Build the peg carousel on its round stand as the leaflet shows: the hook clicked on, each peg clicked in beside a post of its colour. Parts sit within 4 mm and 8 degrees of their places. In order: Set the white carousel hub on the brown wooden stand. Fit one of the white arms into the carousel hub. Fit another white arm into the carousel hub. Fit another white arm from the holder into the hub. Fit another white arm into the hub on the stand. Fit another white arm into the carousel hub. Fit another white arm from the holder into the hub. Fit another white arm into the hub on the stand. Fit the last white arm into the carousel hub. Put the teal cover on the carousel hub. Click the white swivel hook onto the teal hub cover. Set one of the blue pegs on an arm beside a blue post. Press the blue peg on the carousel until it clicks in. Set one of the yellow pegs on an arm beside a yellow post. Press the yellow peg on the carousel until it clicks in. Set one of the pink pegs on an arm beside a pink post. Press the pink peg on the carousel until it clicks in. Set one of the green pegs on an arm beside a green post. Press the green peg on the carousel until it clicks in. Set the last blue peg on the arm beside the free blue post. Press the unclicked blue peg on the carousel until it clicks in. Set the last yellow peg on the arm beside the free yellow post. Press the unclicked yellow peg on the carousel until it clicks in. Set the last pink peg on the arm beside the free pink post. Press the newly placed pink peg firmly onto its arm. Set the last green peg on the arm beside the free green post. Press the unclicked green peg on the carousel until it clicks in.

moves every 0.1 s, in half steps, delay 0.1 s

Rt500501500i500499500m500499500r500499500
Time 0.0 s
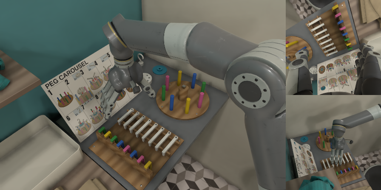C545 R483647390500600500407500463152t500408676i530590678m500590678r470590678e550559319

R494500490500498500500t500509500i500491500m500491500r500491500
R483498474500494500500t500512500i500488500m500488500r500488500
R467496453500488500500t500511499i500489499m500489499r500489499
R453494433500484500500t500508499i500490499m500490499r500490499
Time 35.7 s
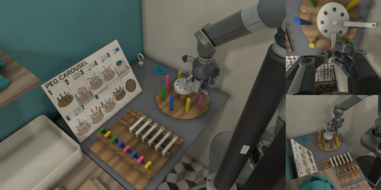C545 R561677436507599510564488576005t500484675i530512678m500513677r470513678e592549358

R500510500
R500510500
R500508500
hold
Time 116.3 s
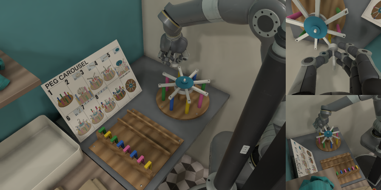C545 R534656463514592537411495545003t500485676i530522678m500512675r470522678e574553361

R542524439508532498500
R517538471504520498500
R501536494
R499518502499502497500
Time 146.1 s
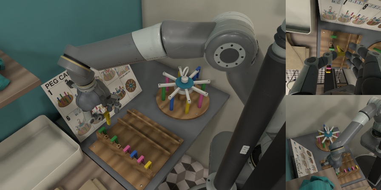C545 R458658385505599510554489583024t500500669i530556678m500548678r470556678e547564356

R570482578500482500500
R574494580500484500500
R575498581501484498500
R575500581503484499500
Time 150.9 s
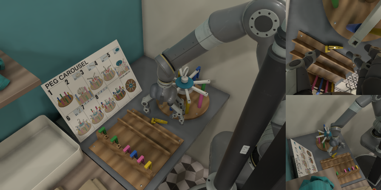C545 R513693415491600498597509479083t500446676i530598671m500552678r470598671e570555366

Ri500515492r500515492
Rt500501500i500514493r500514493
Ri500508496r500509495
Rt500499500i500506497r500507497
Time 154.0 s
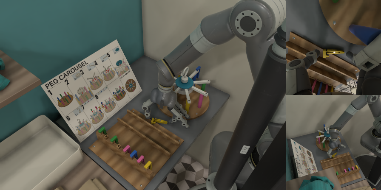C545 R513702415489599493597509479083t500445676i530625657m500552678r470625656e566559373

hold
hold
hold
Rt500508500m500494500
hold
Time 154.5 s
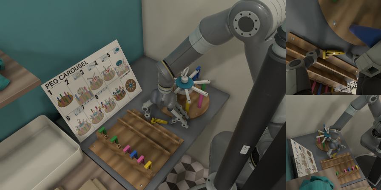C545 R513703415489599493597509479083t500445676i530625657m500552678r470625656e565559373

Rm500494500
Rm500494500
Rm500495500
Rt500502500m500494500
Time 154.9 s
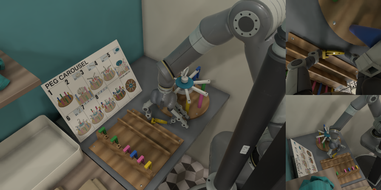C545 R513703415489599493597509479071t500452676i530625657m500546678r470625656e565559373

Rt500504499
Rt500505499
Rt500506499
Rt500507499
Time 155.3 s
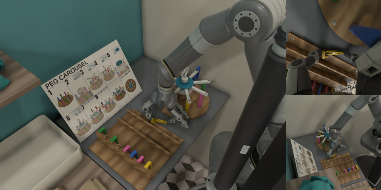C545 R513703415489599493597509479069t500452676i530625657m500545678r470625656e565559373

hold
hold
R502482501500502500500
R496462502499506497500
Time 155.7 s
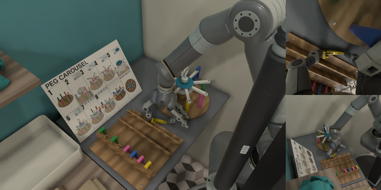C545 R513703415489599493597509479069t500454676i530625657m500546679r470625656e565559373

R473450510499518495500
R446452522499530490500
R422470535500532488500
R407490541500532488500
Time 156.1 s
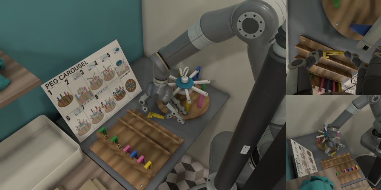C545 R508694418492599493594505466068t500454675i530625657m500546679r470625656e564559370

R401502542499532490500
R407504541501530491500
R428516532502526492500
R450528522503520495500
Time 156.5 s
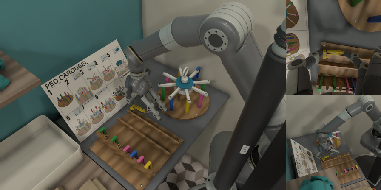C545 R487692427499600494583497444068t500454675i530625657m500546679r470625656e547569374

R475536511501512498500
R494536503
R503522499
Rt500496501
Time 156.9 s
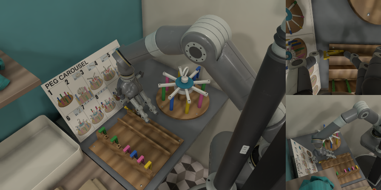C545 R480700430502600494576495436062t500457675i530625657m500543678r470625656e539577377

R500498500
hold
hold
hold
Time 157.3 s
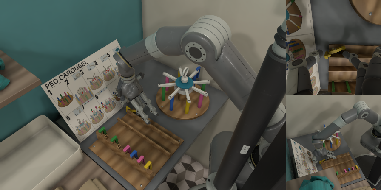C545 R480700430501600494577495436063t500454676i530625657m500541678r470625656e539577377

R500484500500494500500r500501499
R497470501501484498500
R489466503504466498500
R480472502504450498500
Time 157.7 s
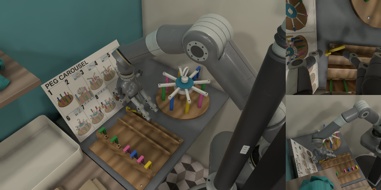C545 R480696430503600495582495443064t500454676i530625657m500541678r470626655e540576376

R479488504502452497500
R483500506501464498500
R489504503500482500500
hold
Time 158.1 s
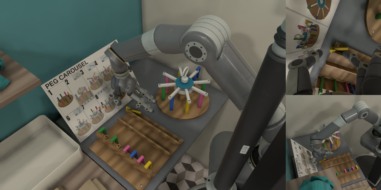C545 R476694431505600498596494472064t500454676i530625657m500541678r470626655e539577377

hold
hold
Rt500518500m500487500
hold
Rm500489500
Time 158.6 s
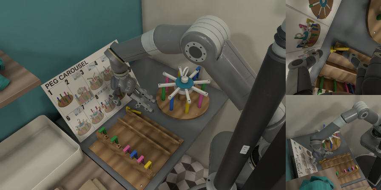C545 R475694431505600498596495472058t500456676i530625657m500538678r470626655e539578377

Rm500495500
hold
hold
hold
hold
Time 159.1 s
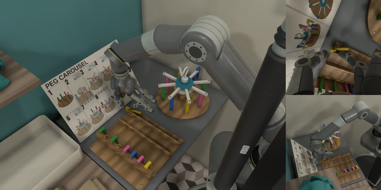C545 R475694431505600498596495472032t500471676i530625657m500527678r470626655e539578377

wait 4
R502512501503500499500r500499501
R502522501503502499500
R500522500
R500516500
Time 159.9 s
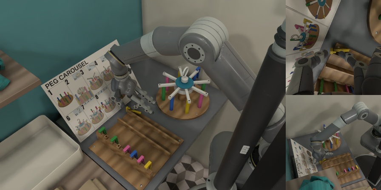C545 R476697431505600499595495471032t500471676i530625657m500527678r470625656e538578377

R501512498
R501510498
R500506500
hold
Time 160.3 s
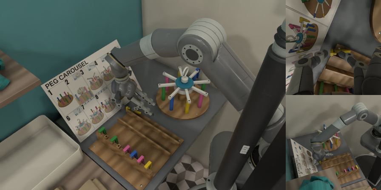C545 R476700431505600499596495471032t500471676i530625657m500527678r470625656e537580378

hold
Rt500506500m500498500
Rm500497501
Rt500506500
Rt500504500
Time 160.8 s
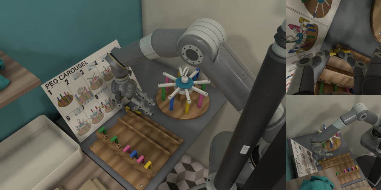C545 R476700431505600499596495471027t500476676i530625657m500526679r470625656e537580378

Rt500503500
Rt500504499
Rt500506499
Rt500507498
hold
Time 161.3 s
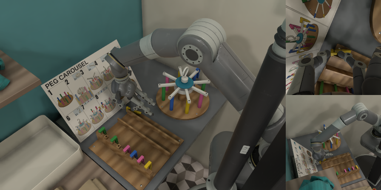C545 R475700431506600499596494471021t500480676i530625657m500524679r470625656e537580378

hold
Rt500500499
R500498500
hold
Rt500496501
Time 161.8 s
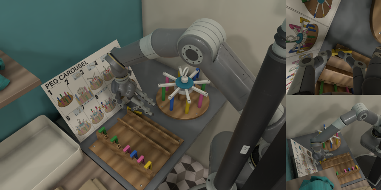C545 R475700431506600499596494471019t500482675i530625657m500524679r470625656e537580378

Rt500494502m500499500
Rt500496502
Rt500501501m500496500
Rt500503500
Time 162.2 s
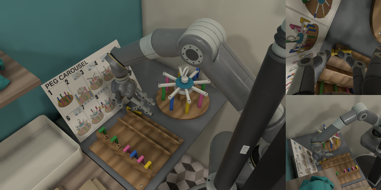C545 R475700431505600499596495471022t500478676i530625657m500524679r470625656e537580378

Rm500496500
Rt500503499m500495499
Rt500504499
Rt500505498
Rt500506498
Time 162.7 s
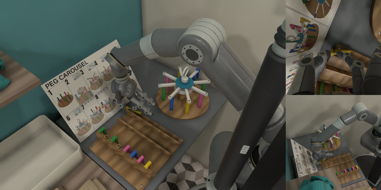C545 R475700431505600499596495471017t500480676i530625657m500520679r470625656e537580378

Rt500507497
Rt500507497
hold
hold
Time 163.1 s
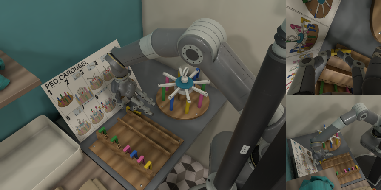C545 R475699431505600499596495471016t500482675i530625657m500521679r470625656e537580378

R508494507500504500500
R517488515500510500500
R529490526498520499500
R535496535498526499500
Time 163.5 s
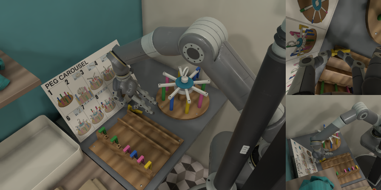C545 R478698433506600499594494466016t500483675i530625657m500522680r470625656e538579378

R538500538498530499500
R537502536497528498500
R531506527497522498500
R521512519498516499500
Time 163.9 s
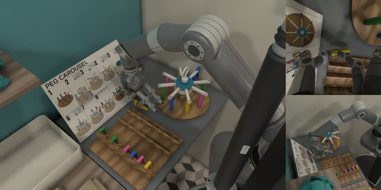C545 R486698441506600495584492447016t500483675i530625657m500522680r470625656e540579381

R509516508
R503516502
R500510500
hold
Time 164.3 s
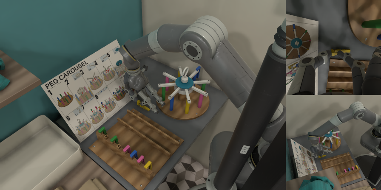C545 R488701443506600495582492443016t500483675i530625657m500522680r470625656e539581383

hold
Rt500495499m500503499
Rt500496499
hold
R500500500500502500500t500494500m500502499
